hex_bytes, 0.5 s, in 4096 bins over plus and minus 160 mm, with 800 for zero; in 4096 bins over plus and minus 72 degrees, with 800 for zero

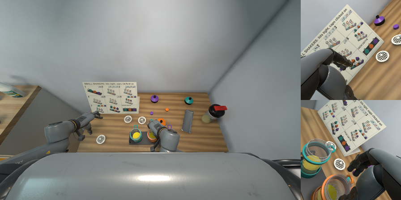R 20 656 171, 0 100 1, -50 -1 87, 55, tips 17 11 124, 27 82 125, 6 83 125, -13 40 67. L -351 626 208, -1 100 0, -27 -1 -96, 94, tips 17 10 123, 28 -99 126, 6 -103 124, -13 -40 67. Base. Head 0 58. Camera 1650, 0 85 53, 100 0 0

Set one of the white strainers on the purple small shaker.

814AF88897FF8006DEB247FE8AE8017EB740801800757801800800800800800800800800800042800800800800800800800800800800800800800800800800800
